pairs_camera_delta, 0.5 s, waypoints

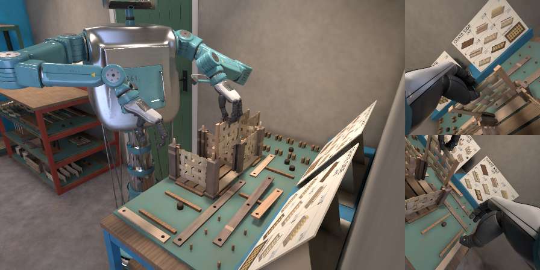R -161 20 835, -2 90 43, 92 19 -35, 50, tips 15 14 125, 21 79 126, 4 79 126. L 98 -55 961, 2 91 41, -79 -24 56, 1, tips 16 -40 123, 24 -56 124, 6 -56 124. Base. Camera 655, 2 -90 -43

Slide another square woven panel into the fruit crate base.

R: position x=+0 y=+0 z=+0 grip=-1 thumb thumb_x=+0 thumb_y=+0 thumb_z=+0 index index_x=+0 index_y=+0 index_z=+0 middle middle_x=+0 middle_y=+0 middle_z=+0 | L: position x=-1 y=+6 z=+3 rotation rx=+0.1 ry=+0.0 rz=+0.0 grip=-1 thumb thumb_x=+1 thumb_y=-9 thumb_z=-3 index index_x=-1 index_y=+5 index_z=-2 middle middle_x=+0 middle_y=+4 middle_z=-1 | base forward=+0 left=+0 turn_left=+0.0
